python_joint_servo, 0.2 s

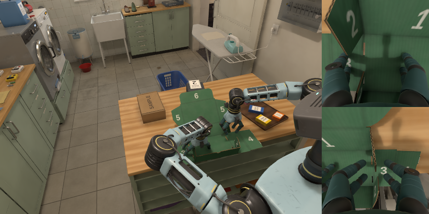R joints 108 32 -112 93 -76 77 -21, 500 -128 957, 1 0 -100, -22 -98 0, 38, tips 19 -28 131, 19 27 131, -19 27 131, -19 -27 131. L joints 105 27 -117 100 -94 61 -26, 512 76 909, 26 -5 -96, -18 -98 0, 112, tips 18 66 131, 19 -66 131, -19 -67 131, -19 67 131. Torso joints 683. Base. Camera -93 470 1756, 74 -27 -62, -40 -91 -8
right.servo_j([1.879, 0.562, -1.950, 1.621, -1.328, 1.350, -0.367])
right.gripper.move(0.038)
right.move_thumb(0.019, -0.028, 0.131)
right.move_index(0.019, 0.027, 0.131)
right.move_middle(-0.019, 0.027, 0.131)
right.move_ring(-0.019, -0.027, 0.131)
left.servo_j([1.837, 0.479, -2.034, 1.752, -1.646, 1.072, -0.455])
left.gripper.move(0.112)
left.move_thumb(0.018, 0.066, 0.131)
left.move_index(0.019, -0.066, 0.131)
left.move_middle(-0.019, -0.067, 0.131)
left.move_ring(-0.019, 0.067, 0.131)
torso.move(0.683)
base.move(0.000, 0.000, 0.000)

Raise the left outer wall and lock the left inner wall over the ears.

right.servo_j([1.875, 0.561, -1.952, 1.617, -1.332, 1.345, -0.369])
right.gripper.move(0.040)
right.move_index(0.019, 0.028, 0.131)
right.move_middle(-0.019, 0.028, 0.131)
right.move_ring(-0.019, -0.028, 0.131)
left.servo_j([1.829, 0.465, -2.049, 1.747, -1.671, 1.069, -0.437])
left.move_middle(-0.019, -0.059, 0.134)
left.move_ring(-0.019, 0.053, 0.134)
